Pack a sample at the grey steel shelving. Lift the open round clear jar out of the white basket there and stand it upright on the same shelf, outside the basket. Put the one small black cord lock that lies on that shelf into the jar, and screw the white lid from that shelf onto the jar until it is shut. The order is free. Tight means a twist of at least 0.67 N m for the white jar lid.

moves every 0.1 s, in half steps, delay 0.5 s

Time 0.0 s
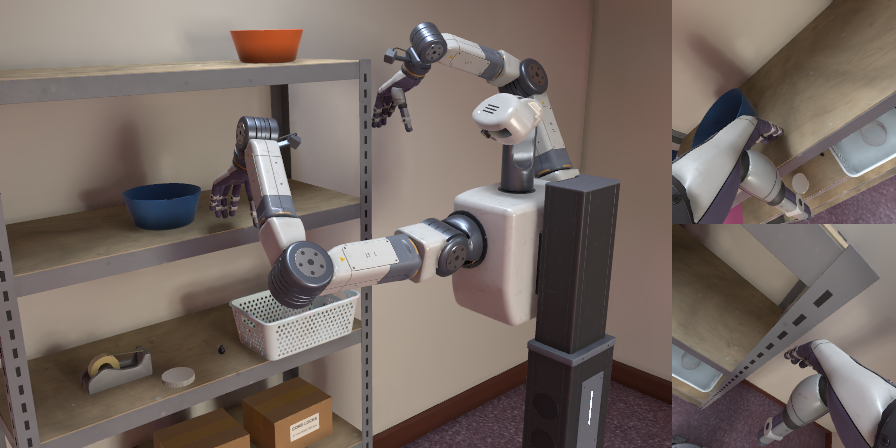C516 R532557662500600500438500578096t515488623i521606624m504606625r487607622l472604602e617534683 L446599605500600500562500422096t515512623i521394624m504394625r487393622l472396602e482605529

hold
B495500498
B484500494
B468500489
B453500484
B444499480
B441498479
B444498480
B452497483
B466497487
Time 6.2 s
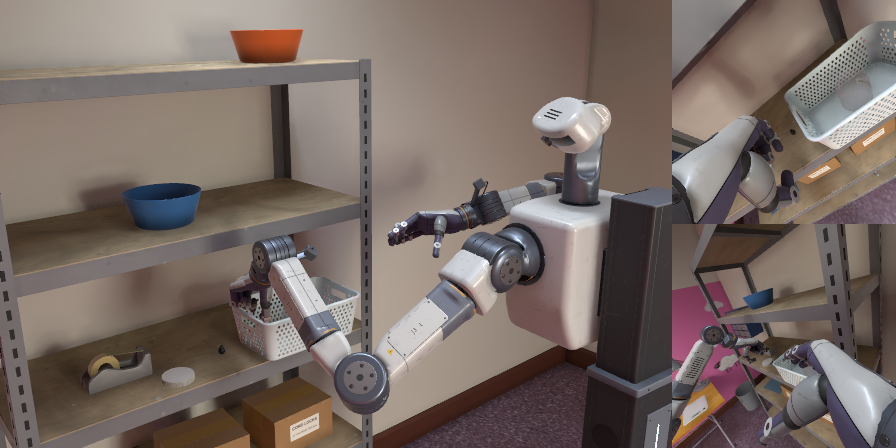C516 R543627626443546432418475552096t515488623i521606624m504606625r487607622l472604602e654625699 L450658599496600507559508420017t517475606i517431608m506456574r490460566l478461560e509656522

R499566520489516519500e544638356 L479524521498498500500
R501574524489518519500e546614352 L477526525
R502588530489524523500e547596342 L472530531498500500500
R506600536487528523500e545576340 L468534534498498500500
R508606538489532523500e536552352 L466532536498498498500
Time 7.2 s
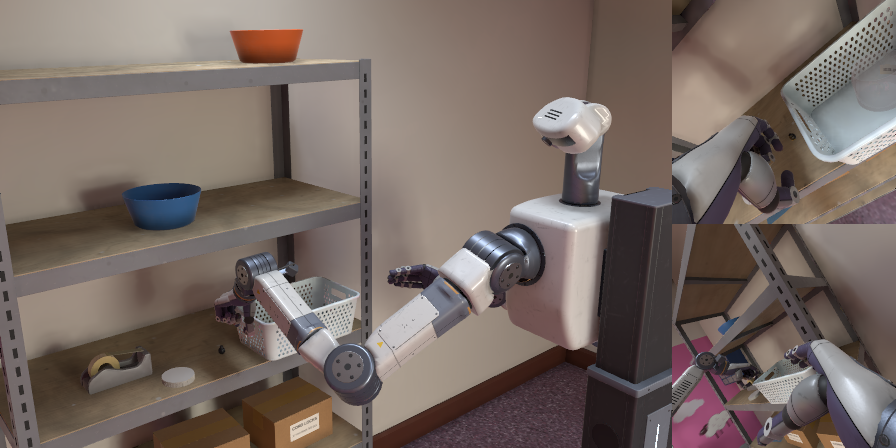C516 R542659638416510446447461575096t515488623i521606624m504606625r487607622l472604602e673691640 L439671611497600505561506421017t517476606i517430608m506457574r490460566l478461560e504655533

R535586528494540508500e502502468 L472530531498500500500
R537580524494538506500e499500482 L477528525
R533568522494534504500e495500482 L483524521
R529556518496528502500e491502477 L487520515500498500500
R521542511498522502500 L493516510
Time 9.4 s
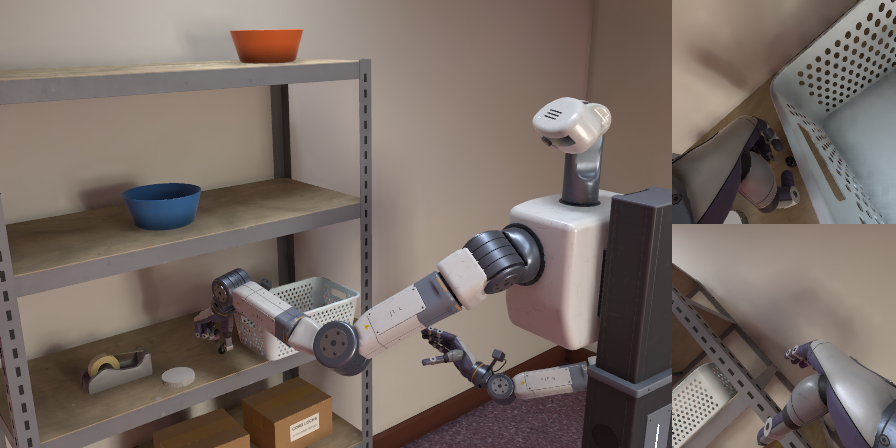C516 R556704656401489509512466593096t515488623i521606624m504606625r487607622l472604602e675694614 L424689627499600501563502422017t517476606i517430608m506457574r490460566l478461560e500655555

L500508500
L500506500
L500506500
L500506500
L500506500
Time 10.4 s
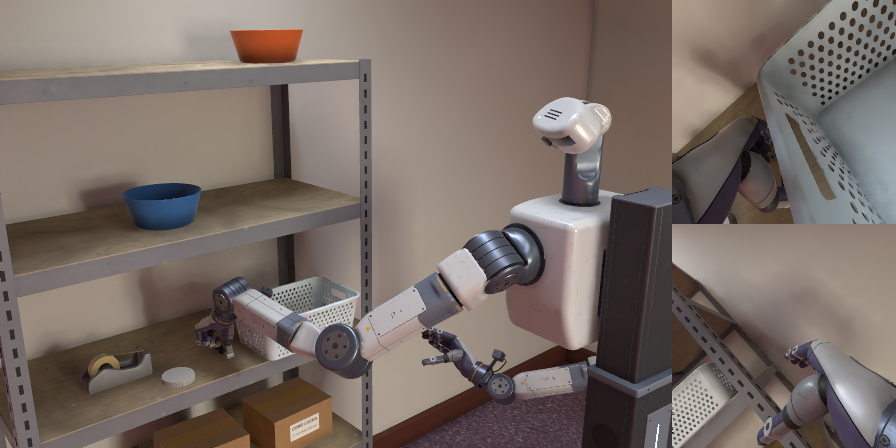C516 R556704656401489509512466593096t515488623i521606624m504606625r487607622l472604602e675694614 L424693627499600501563502422017t517476606i517430608m506457574r490460566l478461560e501656555

L500500500
hold
Li500500501
hold
hold
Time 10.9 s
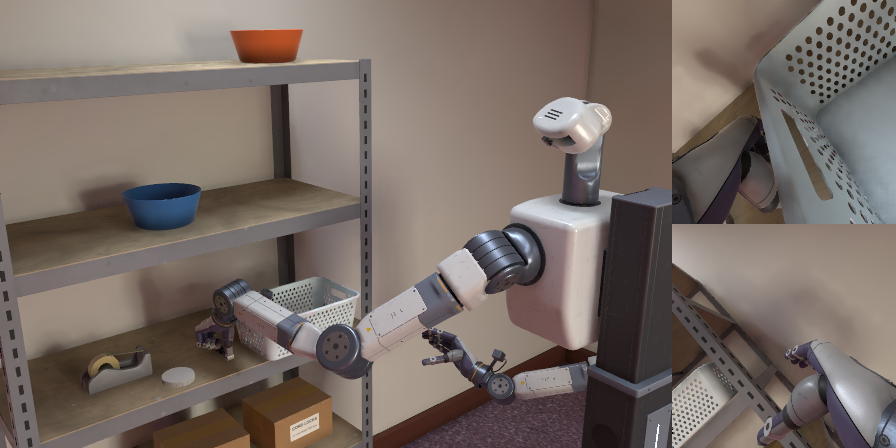C516 R556703656401489509512466593096t515488623i521606624m504606625r487607622l472604602e675694614 L425694627499600502563502422017t517476606i517430607m506457574r490460566l478461560e502657555

hold
Lt501495500i501505500
hold
Li501505500
Lt500498500i500505500
Li500505500
Lt500498500i500505500
Lt500497500i500505500
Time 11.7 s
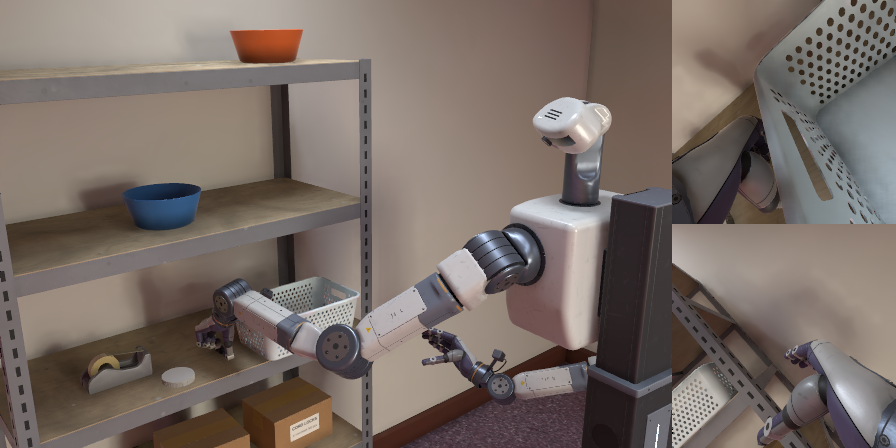C516 R556704656401489509512466593096t515488623i521606624m504606625r487607622l472604602e675694614 L424694627499600502563502422012t517472606i518434608m506457574r490460566l478461560e501657555

Lt500498500i500501500
L500502500t500499499i500502499m500500499r500500499l501500499
Lm500500497r500500497l501500497
Lt501497499i501504499
Lm500500497r500500497
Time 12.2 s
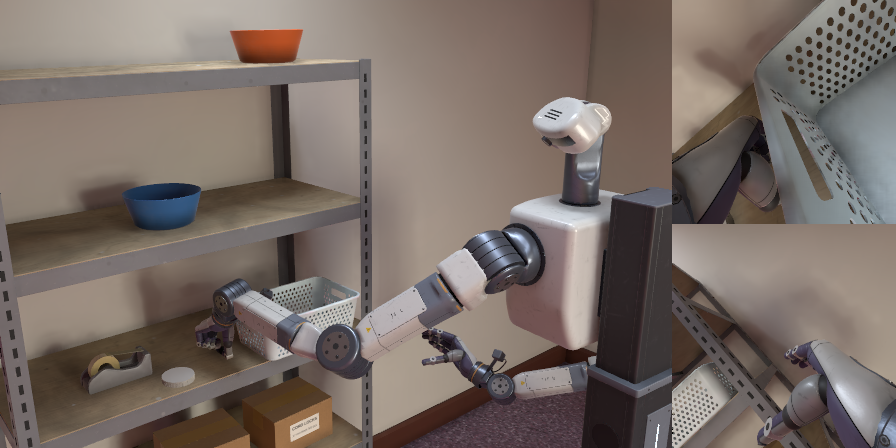C516 R556703656401489509512466593096t515488623i521606624m504606625r487607622l472604602e675694614 L424694627499600502563502422006t517470607i518440608m506457574r490460566l478461560e501657555

L500502500t500498499m500500497r500500497l500500498
hold
hold
Lm500499499r500499498l500499498
hold
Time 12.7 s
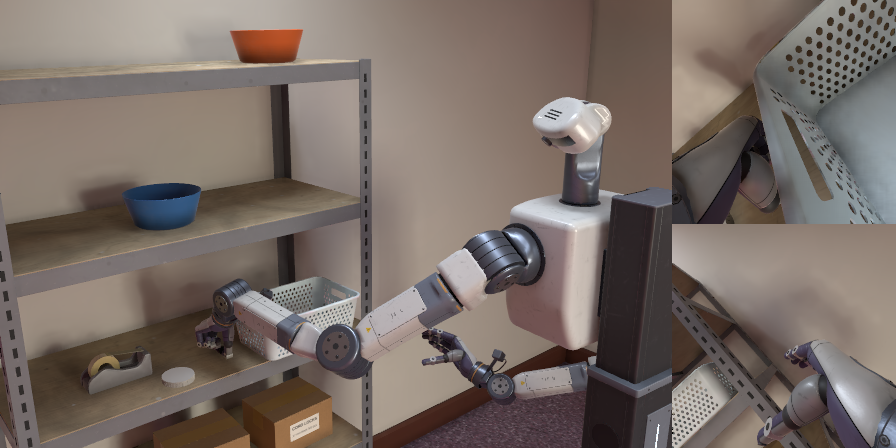C516 R556703656401489509512466593096t515488623i521606624m504606625r487607622l472604602e675694614 L424694627499600502563502422005t518469606i518440608m506457571r490460563l479461557e501657555

hold
L500488500
L500474500500502500500
L506448494502508506500
L515428489503514512500
L523418481505522518500
L529420476505526522500
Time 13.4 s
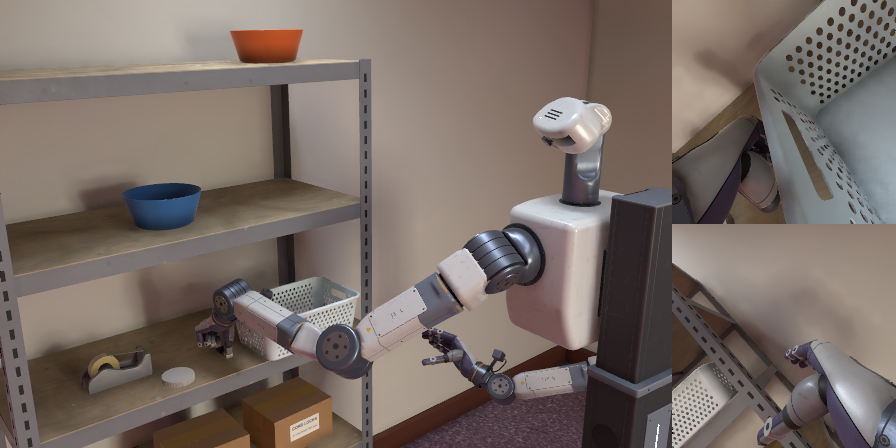C516 R556704656401489509512466593096t515488623i521606624m504606625r487607622l472604602e675694614 L425693627499600501563502422005t518468606i519440608m506456568r490459560l478460554e501656555

L537426478505530526500
L541432482503532526500
L546440493501534524500
L550448501499534522500
L557460511497534522500
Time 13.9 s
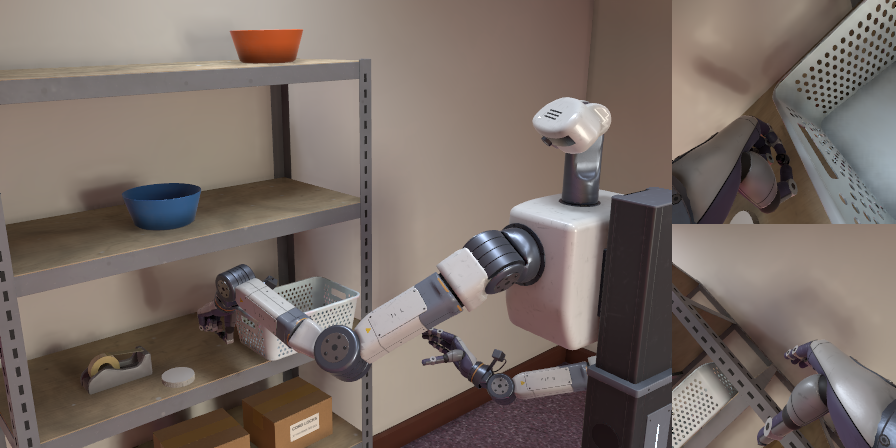C516 R556703656401489509512466593096t515488623i521606624m504606625r487607622l472604602e675694614 L427679624490599504553509416005t518468606i518440608m506456568r490459560l478460554e501655545

L563468519495534522500
L566478530491532522500
L568486536491532522500
L570496542491534522500
L572502546491534520500
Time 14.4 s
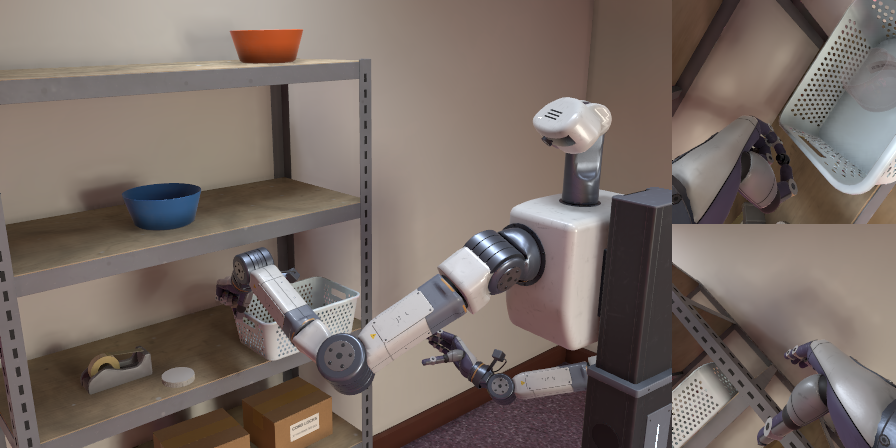C516 R556704656401489509512466593096t515488623i521606624m504606625r487607622l472604602e675694614 L438663622470595511524519405005t518468606i518440608m506456568r490459560l478460554e502653533

L571510554489534519500
L569516558489532519500
L567524562491532522500
L555526559491528520500
L529528552495520514500
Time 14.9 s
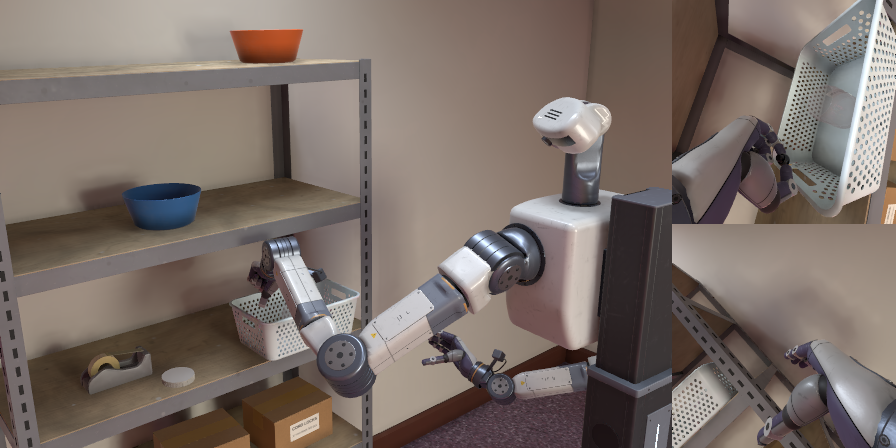C516 R556704656401489509512466593096t515488623i521606624m504606625r487607622l472604602e675694614 L455659631456589515493513401005t518468606i518440608m506456568r490459560l478460554e502652533

L504528540498510506500
L490524528
L489516515500502500500
L494508508
hold
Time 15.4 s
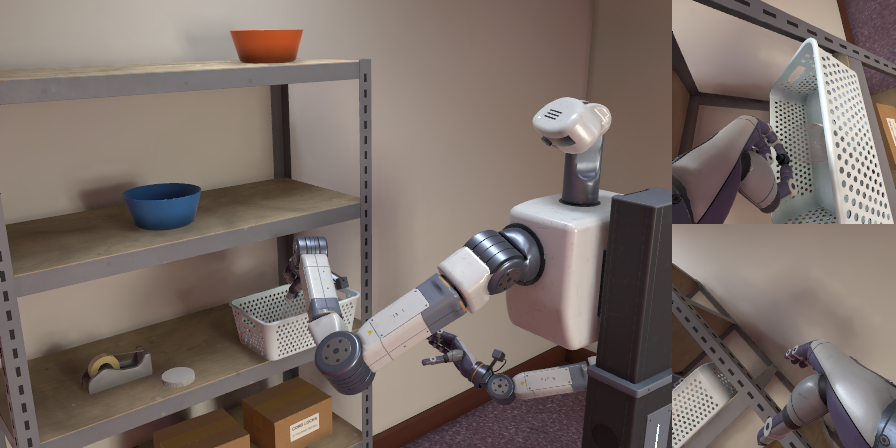C516 R556703656401489509512466593096t515488623i521606624m504606625r487607622l472604602e675694614 L470664646445581521465500406005t518468606i518440608m506456568r490459560l478460554e501655541

Lt499499500i500504497m500500499
hold
hold
L498506502
L498512504
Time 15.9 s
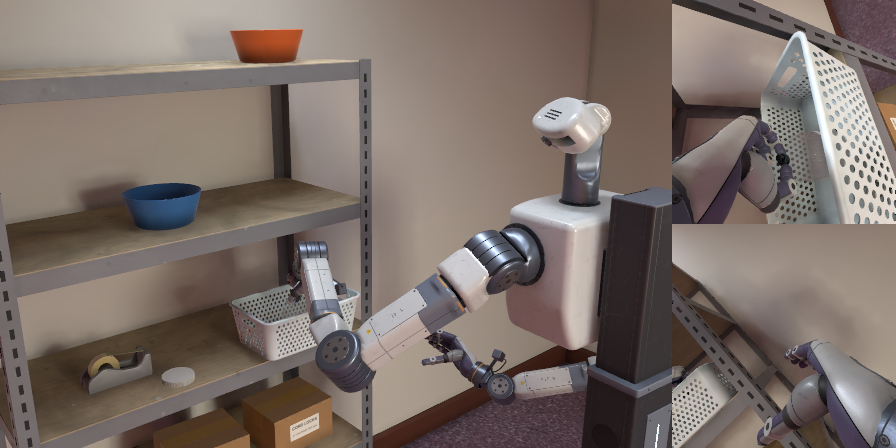C516 R556704656401489509512466593096t515488623i521606624m504606625r487607622l472604602e675694614 L468668650445581522463500407005t518468606i518440608m506456568r490459560l478460554e502656545

L498516504
L498512504
L498508502
hold
hold
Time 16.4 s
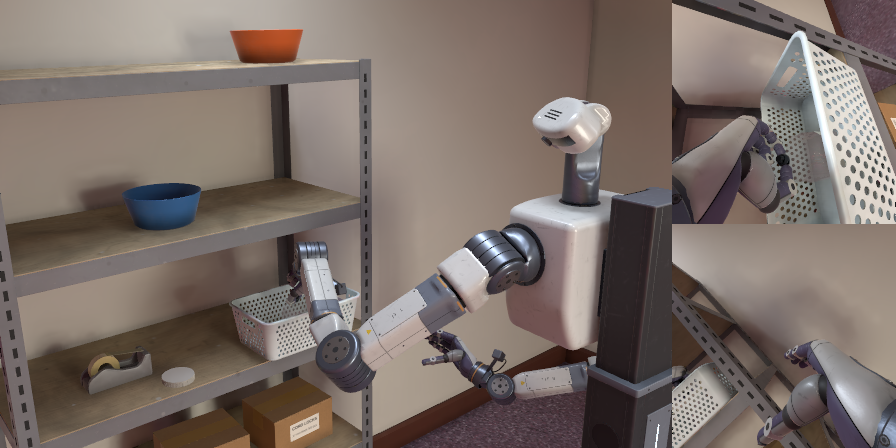C516 R556703656401489509512466593096t515488623i521606624m504606625r487607622l472604602e675694614 L468668651445581522463500407005t517468607i518441607m506456567r490459560l478460554e502657545

hold
Lt500499499i500502499
Lt501500500i500501500
L498498502t500503500i500498500
Lt500505500i500496499
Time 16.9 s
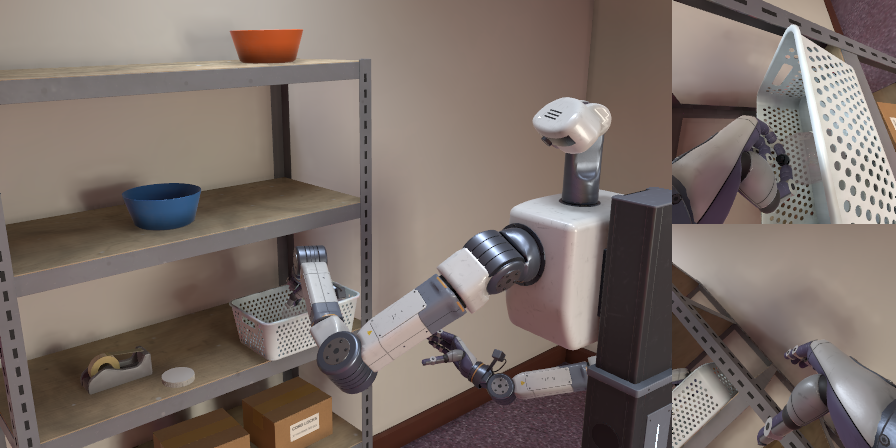C516 R556704656401489509512466593096t515488623i521606624m504606625r487607622l472604602e675694614 L468670651445581522463500407005t517468607i518441607m506456567r490459560l478460554e503657545

Lt499508500i499491499m500500502r500500502l500500501
Lm500501504l500500502
Lt499502500i499495501m500501505
Lt500500499m500500505r500500502l500500502
Lt500499499r500500502
Lm500500502r500500502l500500502
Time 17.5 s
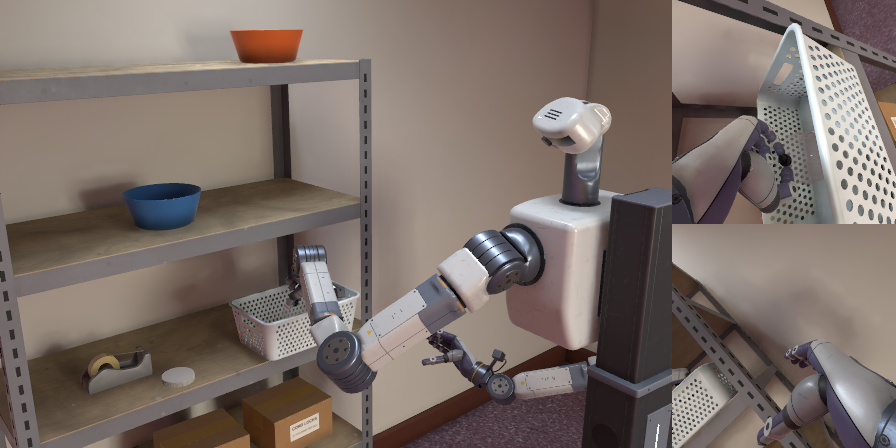C516 R556704656401489509512466593096t515488623i521606624m504606625r487607622l472604602e675694614 L468670652445581522463500407012t518474607i518436607m506456567r490459560l478460554e502657546

Lr500500502
Lr500500502
L500494500l501500501
L500482500r500501501e500500508
L500474500r500501501
L502474500l500501501
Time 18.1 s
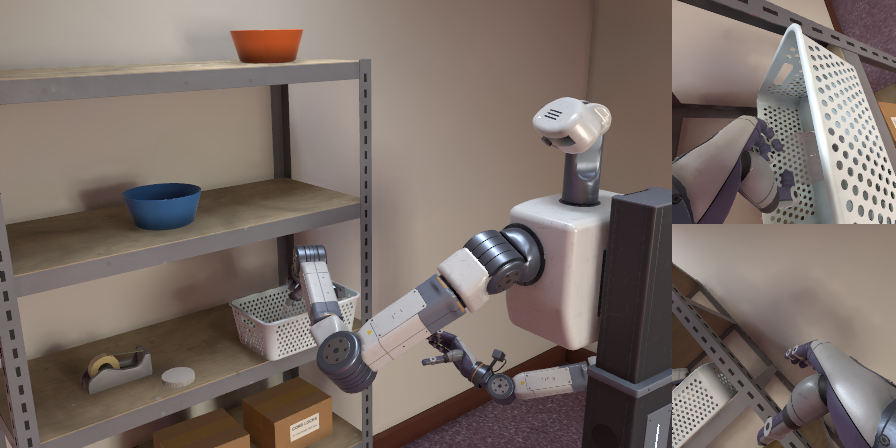C516 R556704656401489509512466593096t515488623i521606624m504606625r487607622l472604602e675694614 L468670652445581522463500407017t517476606i517431608m506456574r490459564l478460558e502657546

L500482500
L500490500
hold
L500500500
hold
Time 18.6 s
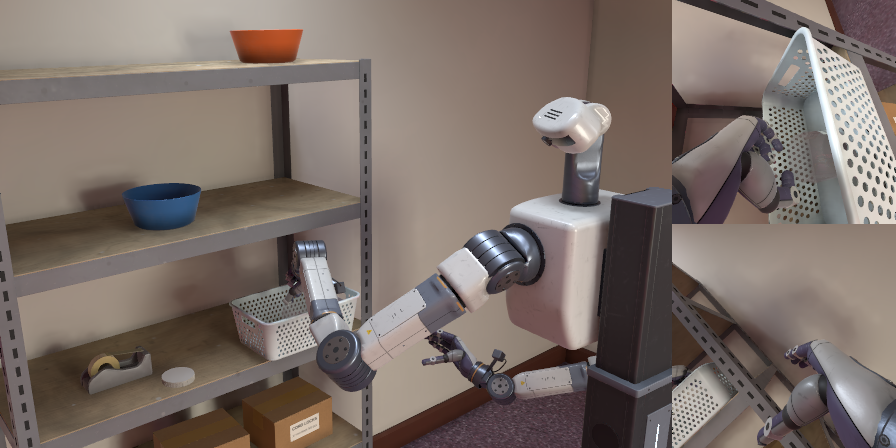C516 R556704656401489509512466593096t515488623i521606624m504606625r487607622l472604602e675694614 L468666652445581522463500407017t517476606i517431608m506457574r490460566l479460559e502657547

hold
Lt500502504i500496506m500500505
Lt501511514i501485515m499498521
Lt502524517i504472516m498478542
Lt498529513i506470509m500445544
Lt498525503i505483502m501446528
Lt497513499i503495500m502460509
Lt499506498i502498499m501482500
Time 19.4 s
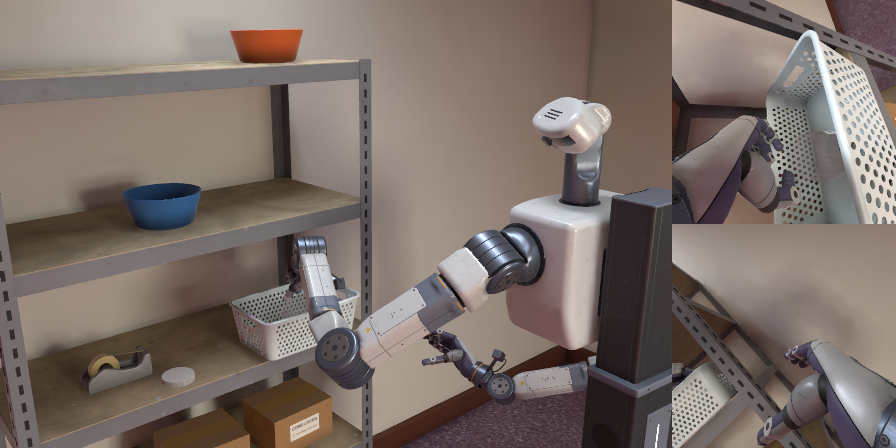C516 R556704656401489509512466593096t515488623i521606624m504606625r487607622l472604602e675694614 L468665652445581522463500407022t517479612i517425616m506457581r490460566l478461559e502656547

hold
hold
hold
hold
hold
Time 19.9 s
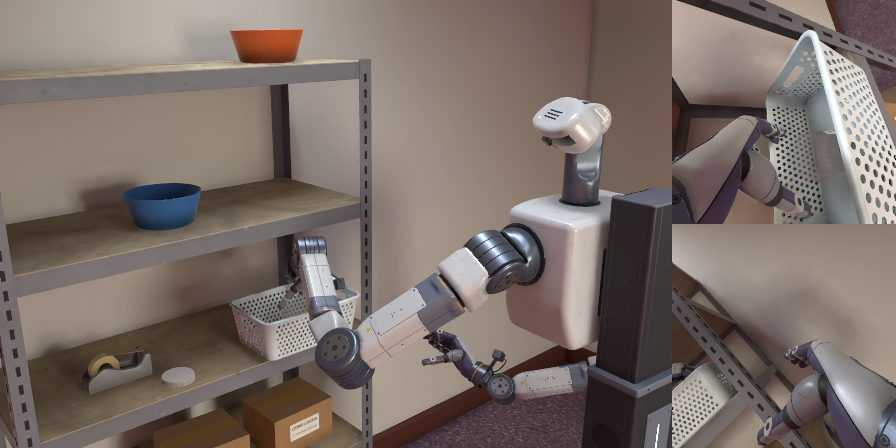C516 R556704656401489509512466593096t515488623i521606624m504606625r487607622l472604602e675694614 L468665652445581522463500407096t515511623i523398625m506395626r490460566l478461559e502656547

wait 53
L500500498t500498501i500499500m500501500
L500500496498498498500t500482502i500510500m500512500
L500500492498498496500t500483502
L501500490498498494500i500510499m500512500
L501500488498498494500t499491499i500509499m500512500
L499500488498498494500t499490499i500512500m500512500
L499500488498498494500t500488499i500513500m500512500
L499502488498498494500t500488500i500513500m500512500
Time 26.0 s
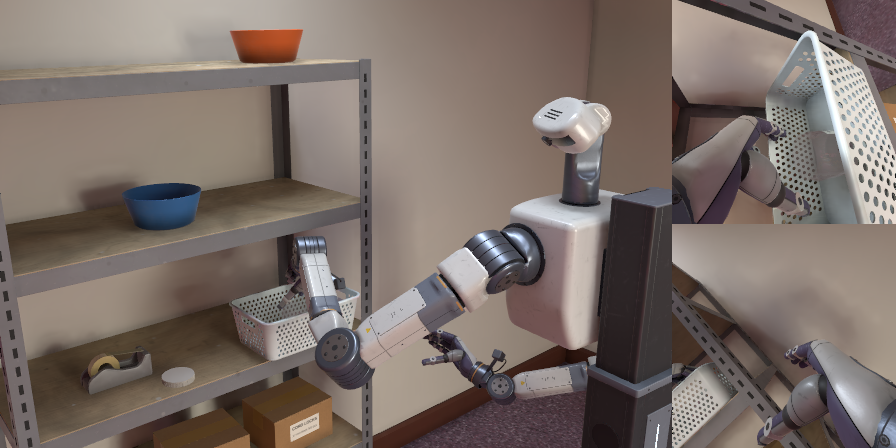C516 R556704656401489509512466593096t515488623i521606624m504606625r487607622l472604602e675694614 L468665651446582521464500407078t516499625i523406626m506403625r490460566l478461559e501656547

L501502488498498496500t500490500i500512500m500512500
L501500488498498496500t500491500i500507500m500512500
L501500490498498494500t500498500i500505500m500505500
L501500490496498494500t500498500i500503500m500504500
L499500488496498494500t500502500i501500500m500501500
